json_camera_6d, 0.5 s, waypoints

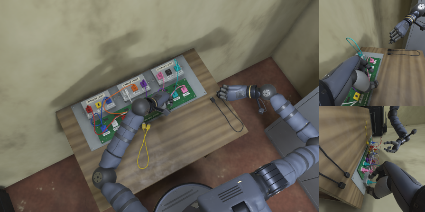R 307 -74 1505, -44 -32 84, -87 36 -33, 14, tips 15 26 124, 15 67 125, 6 43 74, -10 40 66, -21 39 59. L 45 9 1402, 33 46 82, -40 86 -32, 16, tips 15 -25 125, 15 -68 125, 7 -43 74, -10 -40 66, -21 -39 60. Base. Camera 1489, 3 -35 -94
{"right": {"position": [0.307, -0.074, 1.505], "rotation": [0.197, 0.877, 0.437, -0.875, 0.359, -0.325], "gripper": 0.014, "thumb": [0.015, 0.026, 0.124], "index": [0.015, 0.067, 0.125], "middle": [0.006, 0.043, 0.074], "ring": [-0.010, 0.040, 0.066], "little": [-0.021, 0.039, 0.059]}, "left": {"position": [0.045, 0.009, 1.402], "rotation": [0.856, 0.225, -0.466, -0.401, 0.858, -0.322], "gripper": 0.016, "thumb": [0.015, -0.025, 0.125], "index": [0.015, -0.068, 0.125], "middle": [0.007, -0.043, 0.074], "ring": [-0.010, -0.040, 0.066], "little": [-0.021, -0.039, 0.060]}, "base": [0.000, 0.000, 0.000]}

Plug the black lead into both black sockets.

{"right": {"position": [0.320, -0.052, 1.590], "rotation": [0.289, 0.722, 0.629, -0.830, 0.516, -0.211], "gripper": 0.013, "thumb": [0.015, 0.026, 0.124], "index": [0.015, 0.067, 0.125], "middle": [0.006, 0.043, 0.074], "ring": [-0.010, 0.041, 0.066], "little": [-0.021, 0.039, 0.059]}, "left": {"position": [0.055, 0.028, 1.389], "rotation": [0.796, 0.324, -0.511, -0.522, 0.795, -0.309], "gripper": 0.016, "thumb": [0.015, -0.025, 0.125], "index": [0.015, -0.069, 0.125], "middle": [0.007, -0.043, 0.074], "ring": [-0.010, -0.040, 0.066], "little": [-0.021, -0.039, 0.060]}, "base": [0.000, 0.000, 0.000]}
